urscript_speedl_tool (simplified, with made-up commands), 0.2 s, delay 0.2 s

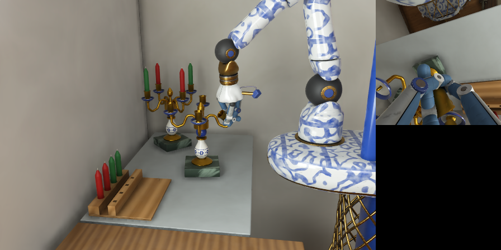R 140 357 1121, 9 98 16, -83 17 -53, 27, tips 0 15 138, -17 16 140, 5 -26 131. Base. Camera 1395, -1 30 95, 100 3 0

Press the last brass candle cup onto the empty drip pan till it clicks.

speedl(in_tool([0.012, 0.125, 0.102, -0.12, 0.02, -1.25]), a=5)
rq_move(141)
set_thumb([0.000, 0.000, 0.000])
set_index([0.000, 0.000, 0.000])
set_middle([0.000, 0.000, 0.000])
set_base([0.000, 0.000, 0.00])
